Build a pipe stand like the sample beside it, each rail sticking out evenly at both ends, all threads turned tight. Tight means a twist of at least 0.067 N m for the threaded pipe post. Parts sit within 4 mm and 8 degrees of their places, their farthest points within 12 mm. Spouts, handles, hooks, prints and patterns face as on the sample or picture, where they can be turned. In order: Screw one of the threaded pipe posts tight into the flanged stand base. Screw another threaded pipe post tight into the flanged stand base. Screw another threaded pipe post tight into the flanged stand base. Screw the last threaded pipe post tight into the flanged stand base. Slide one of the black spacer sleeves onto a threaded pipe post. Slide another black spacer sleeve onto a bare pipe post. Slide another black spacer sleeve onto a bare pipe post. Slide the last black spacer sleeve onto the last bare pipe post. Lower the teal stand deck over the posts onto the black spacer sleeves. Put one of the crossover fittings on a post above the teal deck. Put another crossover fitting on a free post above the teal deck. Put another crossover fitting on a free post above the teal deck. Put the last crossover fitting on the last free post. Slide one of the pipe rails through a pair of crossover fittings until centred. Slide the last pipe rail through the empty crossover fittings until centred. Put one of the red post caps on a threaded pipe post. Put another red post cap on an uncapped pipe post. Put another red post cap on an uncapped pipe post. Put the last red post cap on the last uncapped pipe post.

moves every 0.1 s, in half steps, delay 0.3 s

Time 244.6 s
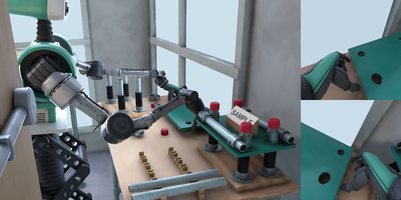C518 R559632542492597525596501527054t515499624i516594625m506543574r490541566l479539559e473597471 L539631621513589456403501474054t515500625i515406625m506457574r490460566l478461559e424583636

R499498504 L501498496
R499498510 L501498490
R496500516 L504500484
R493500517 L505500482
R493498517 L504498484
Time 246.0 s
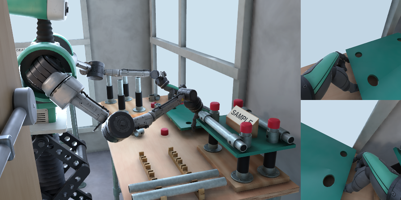C518 R558632546493597524597501526054t511499624i513595625m506543574r490541566l479539559e473597473 L539631618513589457404501473054t511501624i513406625m506457574r490460566l478461559e425583635

R463412533t505506501i502496501 L467412505498500500500t509501501i505500501
R454406540502494500500t504514501i502488501m500500497r500500497l500500498 L454408511
R450408541t503521500i502480501 L449408515498500500500
R447410543502494500500t505522500i504478501m500500497r500500497l501500497 L449410515498500500500t509500500
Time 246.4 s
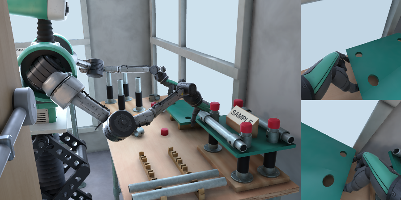C518 R557624546493597524597501526055t512499624i514595626m506543574r490541566l479539559e474596473 L538622619513589457404501473054t513501624i514406625m506457574r490460566l478461559e423579639

R447410543t505511500i504487500m500500497r500500497e517478519 L451410515498500500500t504495501i501504501
R447410543502494500500t504499500i503497500m500500497r500500497l501501498 L451412517498500500500t503485501i500513501m500500497r500500497l501500498
R443414544t503492501i502502500m500500497l500500498 L447416519t504477501i501521500
R434428549500492500500t503490500i502505500m500500497r500500497l500500498 L436430523498498500500t505478501i502520500m500500497r500500497l501500497e444460524
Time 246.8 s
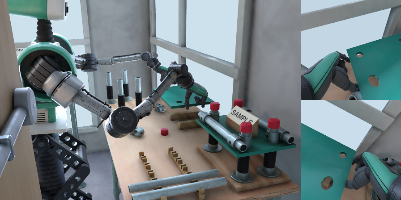C518 R548605552493597524596500528034t511515625i512584626m506543571r490540563l479539557e476593475 L527604625514589457404501471055t513502624i516407626m506457574r490460566l478461559e413573647

R427446556500492500500t503490500i502507500m500500497l500500498 L425446529498498502500t505488500i503511500m500500497r500500497
R420464561502492500500t504490500i502508500m500501498r500501498l500501499e509482520 L416464536498498502500t503501500i502499500m500500497r500500497l501500498
R414480564502492500500t505492500i502508500m500501501r500501500l500501500e510482516 L411480540498498500500t503507500i502494500m500500497r500500497l501500498
R412488564502492500500t506493500m500500503r500501502l500500502e512478512 L409490539t503510500i502492500m500500497r500500497l500500498
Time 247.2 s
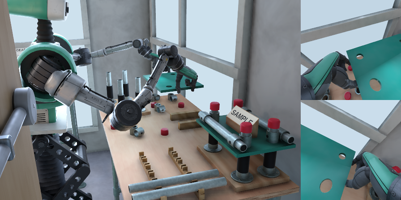C518 R538589559492597524596500529034t510513625i513582626m506543568r490540560l479540555e480589480 L516588631515589458405501469032t512485625i514421626m506457571r490460563l479461557e402565652

R412490564502492502500t506494500i503505500r500500503e516468512 L407492541500500502500t503510500i502492500m500500497l500500498
R412492564502492502500i503504500m500500503r500500503l501499502e516462516 L407492541500498502500t503509500i502493500m500499498r500499499l500499499
R412492564502492500500t505495500i503504500m500500503l501499502e517456521 L407492541498498500500t504508500i503495500m500499501r500498500l500499500
R410490564502492500500r500500502e519448523 L407494541498498500500i502495500m500500503r500499502l500500501
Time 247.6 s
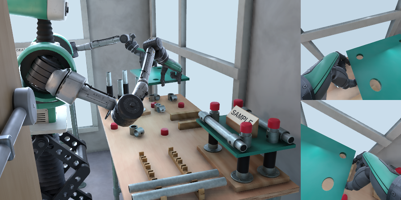C518 R520584572492597524594500533044t510506625i512588626m506544568r490541560l478540555e482583483 L495583643517589458406501465037t511488625i513416626m506457567r490460560l479460554e377552655

R410492564500492500500m500500502l500500502e513452534 L407496541498498502500t505506500i503496500m500500504l500500502
R412492564502492500500t505496500i503503500e501470551 L409492543498498500500r500500503l500501502
R412492564502492502500r500500501e493484560 L409494543498498500500i503497500m500500503l501501502
R410496564502492502500i503503500m500500501e494472558 L409498543500498500500r500500502l501501502
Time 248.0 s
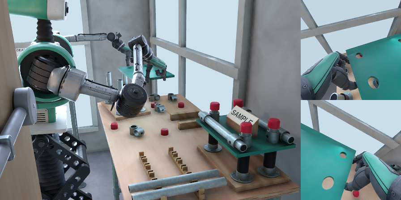C518 R505583583491597524593500536047t510505624i512590626m506544571r490541563l479539557e485576486 L478582653518589459407501462045t510494625i512411626m506456567r490459560l479460554e363540651

R414498560502492500500e492470555 L411502540500498502500t505504500i503497500r500500502
R428508550502492500500 L427510532m500500501l500500501
R444520538 L446522520498500502500m500500501l500500501
R468516524 L475516508
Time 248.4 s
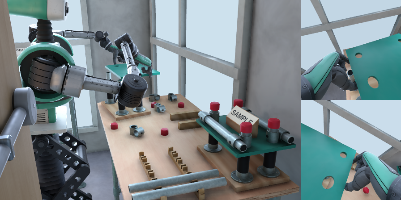C518 R488583595490597523592500539048t510504624i512591626m506544572r490541564l479539558e485571496 L458582664520589459409502459048t511496625i512410625m506456571r490459563l479461557e349532642

Lm500500501
R493498505 L503500490
hold
Lr500501501
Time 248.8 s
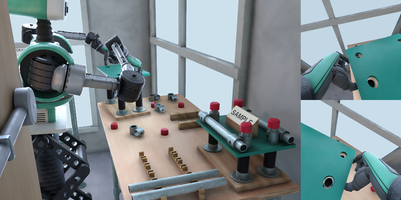C518 R477586602489597523591500541049t510503624i512591626m506544573r490541564l479539558e483570503 L446585670520589459410501457049t510497625i512409625m506456572r490459564l479461558e343531638

R495500505500496500500 L503506490498502500500
R497506506 L505512491
R499510506498496498500 L505518491496502497500
R499512506 L505520491
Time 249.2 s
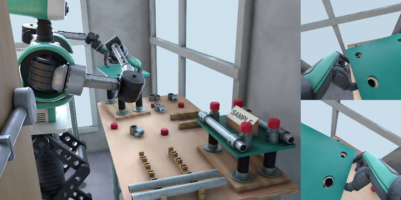C518 R477586602489597523591500541049t510503624i512591626m506544573r490541564l479539558e483570503 L446585670520589459410501457049t510497625i512409625m506456572r490459564l479461558e343531638

R497514506 L505520491
R495514505 L505518491
R493512505 L503514490
R493508505 L503510490
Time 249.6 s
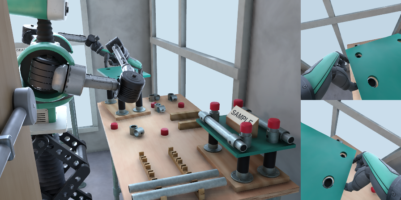C518 R478588602490597522591500542049t510503624i512591626m506544573r490541564l479539558e483570503 L446588670521588458410501457049t511497625i512408625m506456572r490460565l479461558e343532638

hold
hold
hold
R493514505 L503516490
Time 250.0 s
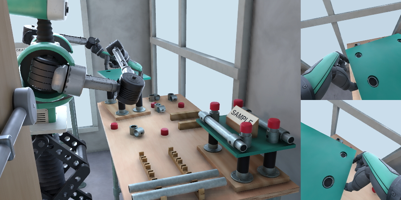C518 R478591602490597522591500542049t510503624i512591626m506544573r490541564l479539558e482572503 L447591670521588458410501457049t511497625i512408625m506456572r490460565l479461558e343533639

R493532505 L503536490
R493552505 L503554490
R493560505e495522491 L503562490
R493558503 L505558491
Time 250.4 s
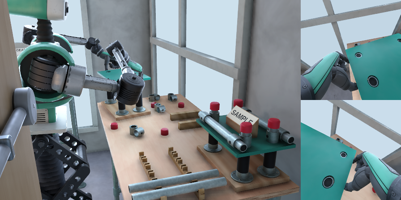C518 R478593602490597522591500542049t510503624i512591626m506544573r490541564l479539558e482574502 L446594670521588458410501457049t511497625i512408625m506456572r490460565l479461558e344534640

R495546503 L503548490
R493530505 L504532488
R493516505 L503520490
R493506505
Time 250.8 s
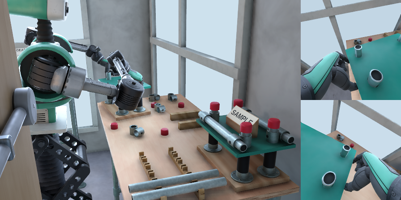C518 R478606602490597522591500542049t510503624i512591626m506544573r490541564l479539558e481578499 L447606671521588458410501457050t511497625i512408625m506456572r490460565l479461558e346537642

R495502503 L503502492
R499498494 L498500502
R505498482 L494500511
R510498475 L491500521
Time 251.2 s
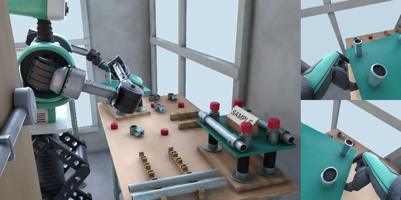C518 R478609602490597522591500542049t510503624i512591626m506544573r490541564l479539558e481579499 L447609671521588458410501457050t511497625i512408625m506456572r490460565l479461558e346538642

R512500473 L488500525
R509500481t500498500i500501500m500500502r500500502l500500501 L491500517t500502499i500499500m500500502r500500501l500500502
hold
Rl500500501 Li500499500l500500501
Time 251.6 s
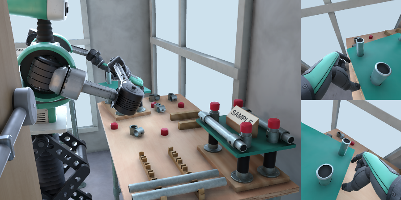C518 R479609599490597522590500543052t515501625i515593626m506544573r490541564l479539558e481580496 L446610673521588458409501458052t515499625i515407625m506456572r490460565l479461558e347539643

Rr500499501
L500492502
L497460504
L495432507
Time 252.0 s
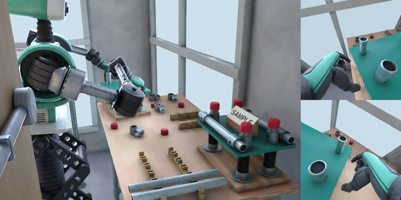C518 R480609597489597522590500543054t515499624i515594626m506544575r490541566l478539559e482580493 L445610675521588458409501458055t515501624i515406625m506456574r490460566l479461560e347539643

L497444506
hold
L500498500
hold
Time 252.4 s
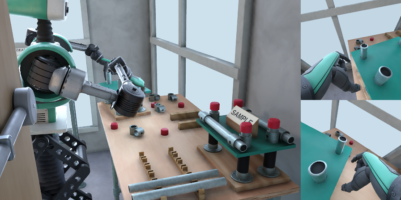C518 R480609597490597522590500543055t515499624i515594626m506544575r490540567l479539559e482580493 L444600676521588458409501458055t515501624i515406625m506456574r490460566l479461560e345537641

hold
Lt500501500i501498500m500500504
Lt500504500i504494500m499498521
Lt500508500i506493500m499477542
Lt500510499i506491499m500445545
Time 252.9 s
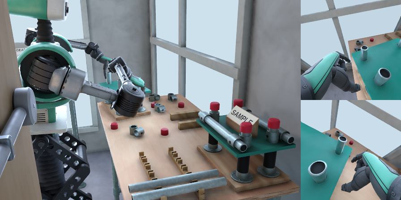C518 R480609597489597522590500543055t515499624i515594626m506544575r490540567l479539559e482580493 L444600676521588458409501458055t515501624i515406625m506456574r490460566l479461560e345537641

Li505494499m501446530
Lm501459509
Lm501481500
hold
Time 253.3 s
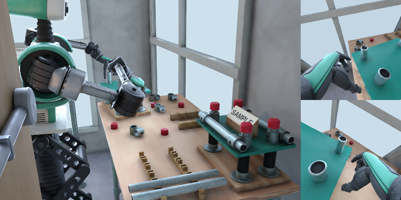C518 R480609597489597522590500543055t515499624i515594626m506544575r490540567l479539559e482580493 L444600676521588458409501458076t515509624i521398625m505437616r490460566l479461560e345537641

hold
R501474496 L503474490500502500500t500494501i500503501m500503500
R503446492e512474502 L507446477502506500500i500505501m500505500
R507420483e516462498 L512422461504510499500m500505500
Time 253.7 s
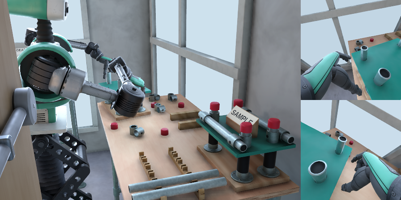C518 R480609597489597522590500543055t515499624i515594626m506544575r490540567l479539559e482580493 L444600676521588458409501458096t515512623i523394624m506394625r490460566l479461560e345537641

R510408471498500500500e517458494 L516418448506514499500i500503500m500501500
R513402464 L525434427508518499500t500492502i500502501m500503501r500500499l500500499
R516404460496500499500e520442485 L530462407510524499500t500499500i500501500m500503500r499500500l501500500
R516404460e526414473 L533484396510528497500
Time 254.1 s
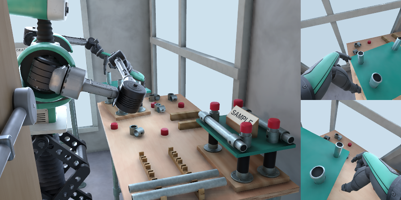C518 R481599595490597522590500543055t515499624i515594626m506544575r490540567l479539559e484576493 L445590672519589458408502462093t515506624i523399626m506398625r490460566l479461560e343535639

R519408456496500499500e523410465 L536496394510528497500r500500501l500500501
R523428441496500497500e515444452 L536502392512528498500t500502500
R529452425496500497500e509478439 L536504390512528498500
R535476412496500499500e505498424 L534504390510528497500
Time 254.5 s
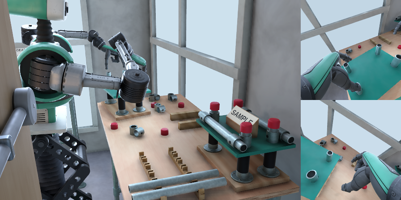C518 R484579587490597520590500543055t515499624i515594626m506544575r490540567l479539559e488563489 L451581654513592463403505477087t515503625i523401626m506401625r490460566l479461559e342532638

R538494406494500499500e498506415 L534502390510530497500
R538502403494500499500e493510410 L536504392512530498500
R538502403494500497500e486508405 L536502394512528498500
R538506405492500497500 L534508392510528497500
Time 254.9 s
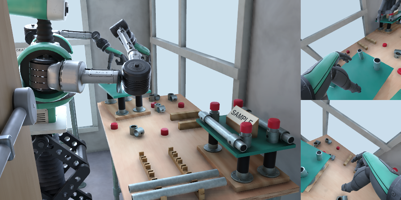C518 R490568572492598518590500543055t515499624i515594626m506544575r490540567l479539559e491556477 L458582631508595469400507498089t515505625i523401625m506401625r490460566l478461560e347532641

R538502405492500497500 L534508394510528497500
R538504403494500499500 L531524399510526497500
R538502403494500499500 L530538405510524497500
R538502403494500497500 L530554407510524497500
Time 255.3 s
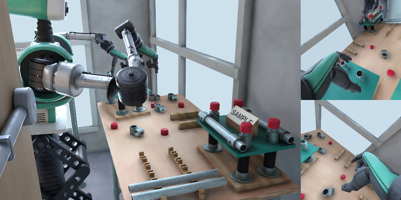C518 R498568552494599514590500543055t515499624i515594626m506544575r490540567l479539559e488558457 L465583609503597477402508520089t515505625i523401625m506401625r490460566l478461560e359537649

R538502405494500497500 L527562411510522497500e603588499
R538502403494500497500 L527566413508522497500
R538502403494500499500 L527566413508522497500
R538502403494500499500 L525568413510524497500
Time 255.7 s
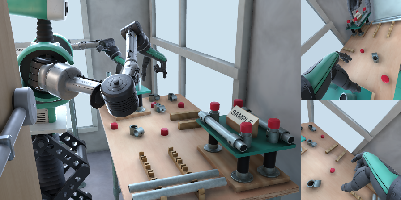C518 R506569531495599510590500543055t515499624i515594626m506544575r490540567l479539559e480559438 L471591588500599485408506539089t515505625i523401625m506401625r490460566l478461560e381556655

R538502403494502497500 L527568415510524497500
R538502403494502497500 L527568415510522497500
R538502403494500497500 L525566415508520497500
R538502403494500497500 L521556426507518497500
